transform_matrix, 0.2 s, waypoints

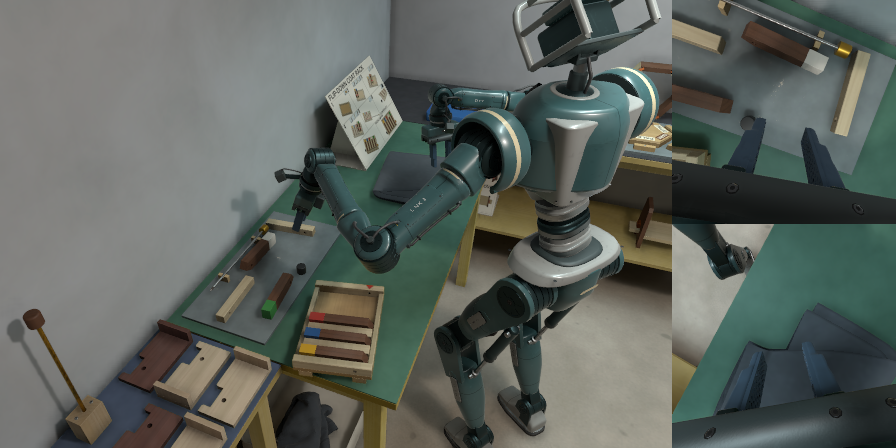R 428 8 141, -19 3 -98, 14 99 0, 40. L 383 530 142, 22 24 -95, 71 -71 -2, 40. Base. Camera -663 980 989, 70 -38 -60, -50 -87 -3
right matrix: -0.972 0.144 -0.185 0.428 0.142 0.990 0.027 0.008 0.187 0.000 -0.982 0.141; gripper: 0.040
left matrix: 0.673 0.707 0.217 0.383 0.665 -0.707 0.240 0.530 0.323 -0.017 -0.946 0.142; gripper: 0.040
base: 0.000 0.000 0.000

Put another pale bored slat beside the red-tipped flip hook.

right matrix: -0.972 0.144 -0.186 0.428 0.142 0.990 0.027 0.008 0.188 0.000 -0.982 0.141
left matrix: 0.688 0.694 0.211 0.435 0.661 -0.720 0.210 0.522 0.298 -0.005 -0.955 0.128
